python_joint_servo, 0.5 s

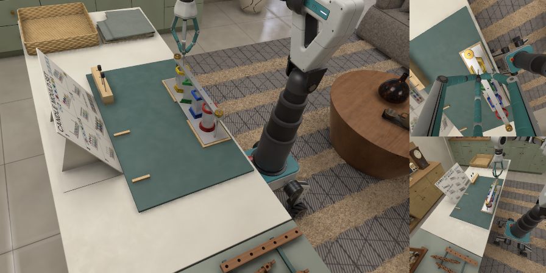R joints 88 69 -80 117 -88 96 105, 411 -266 992, -1 2 -100, -54 84 2, 8, tips 0 -9 198, 10 7 198, -8 5 198. Torso joints 354. Base. Camera 881 711 1664, -37 -58 -73, -89 44 10
arm.servo_j([1.539, 1.204, -1.391, 2.036, -1.530, 1.679, 1.831])
arm.gripper.move(0.008)
arm.move_thumb(0.000, -0.009, 0.198)
arm.move_index(0.010, 0.007, 0.198)
arm.move_middle(-0.008, 0.005, 0.198)
torso.move(0.354)
base.move(0.000, 0.000, 0.000)

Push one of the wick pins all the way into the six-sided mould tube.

arm.servo_j([1.438, 1.212, -1.434, 2.041, -1.624, 1.572, 1.821])
arm.gripper.move(0.009)
arm.move_thumb(0.001, 0.006, 0.193)
arm.move_index(-0.012, -0.006, 0.189)
arm.move_middle(0.013, -0.006, 0.190)
